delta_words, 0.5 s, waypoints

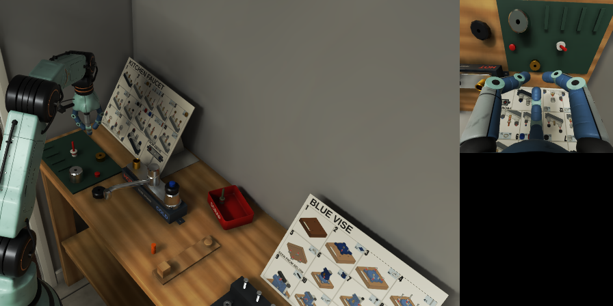R -389 962 1248, 1 100 0, -26 1 97, 24, tips 0 -20 147, 17 10 146, -17 10 147. Base. Camera 1125, 7 63 77, 99 -11 0

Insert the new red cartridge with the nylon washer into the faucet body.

R left 70 down 40 away 24 cw 1 tipleft 1 close 1t500500499i500500500m500500499 B499500500
